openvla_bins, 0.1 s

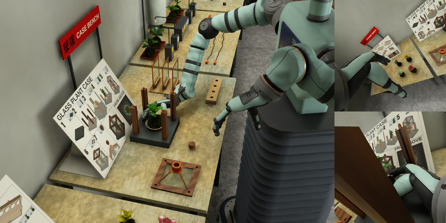R -54 33 1503, -22 81 -54, -97 -13 20, 80, tips 13 -6 105, 18 85 105, 4 87 105. L 167 40 854, 2 79 61, 100 -7 5, 81, tips 13 10 103, 18 -89 104, 3 -89 105. Base. Camera 1007, -2 -79 -61

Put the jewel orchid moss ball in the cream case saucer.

128 126 126 128 128 128 255 128 128 128 128 128 128 128 129 128 128 128 128 128 128 128 255 128 128 128 128 128 128 128 128 128 128 128 128
